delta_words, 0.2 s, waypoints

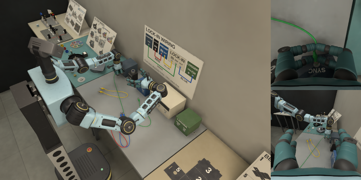R 3 889 983, -73 11 68, 68 -6 73, 112, tips 19 -66 131, 19 66 131, -19 66 131, -19 -66 131. L -155 1168 1328, 0 100 0, -47 0 88, 0, tips 19 6 108, 19 -6 108, -19 -12 108, -19 10 108. Base. Camera 1194, 0 72 70, 100 0 0

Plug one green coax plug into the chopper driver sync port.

R right 1 down 1 away 1 tipaway 0r500500500 L right 8 up 1 away 4t500490492i500514488m500515488r500486488 B500500500
